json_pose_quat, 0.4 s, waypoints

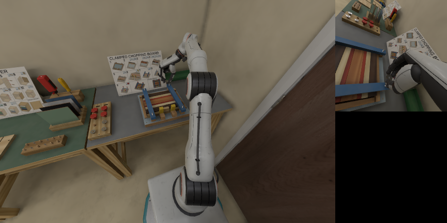R 733 -114 138, 1 1 -100, 50 87 1, 18, tips 20 47 176, 33 87 178, 9 86 177, -14 61 79, -31 59 72. Base. Head -19 47. Camera 18 129 595, 65 -22 -73, -33 -94 0
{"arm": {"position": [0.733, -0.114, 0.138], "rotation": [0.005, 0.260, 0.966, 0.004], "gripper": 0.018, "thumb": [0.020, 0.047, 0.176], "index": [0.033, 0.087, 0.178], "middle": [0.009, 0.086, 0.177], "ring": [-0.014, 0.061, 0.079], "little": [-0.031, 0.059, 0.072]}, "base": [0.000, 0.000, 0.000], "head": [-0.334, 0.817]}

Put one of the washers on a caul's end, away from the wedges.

{"arm": {"position": [0.741, -0.137, 0.127], "rotation": [0.006, 0.260, 0.965, 0.001], "gripper": 0.004, "thumb": [0.021, 0.055, 0.174], "index": [0.033, 0.083, 0.177], "middle": [0.009, 0.083, 0.176], "little": [-0.030, 0.059, 0.073]}}
